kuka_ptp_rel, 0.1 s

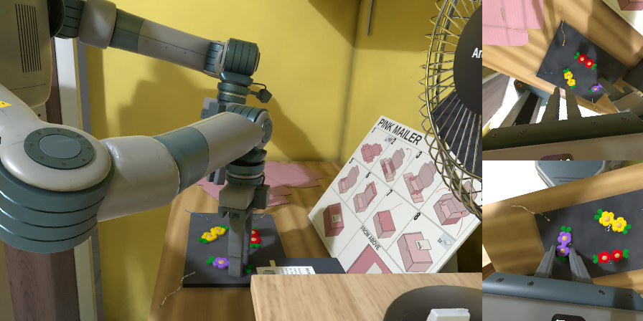R joints 62 19 -77 93 -117 94 -103, 585 -45 21, 0 0 -100, 12 99 0, 34. L joints 72 36 -80 114 -94 88 128, 502 105 130, -13 -17 -98, 79 -62 0, 14. Torso joints 750. Base. Camera 677 -667 416, -15 94 -30, 98 17 5

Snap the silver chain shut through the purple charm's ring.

R: PTP_REL {A1 0.43, A2 0.33, A3 0.36, A4 1.04, A5 0.31, A6 0.36, A7 0.48}
R: GRIP(31.2)
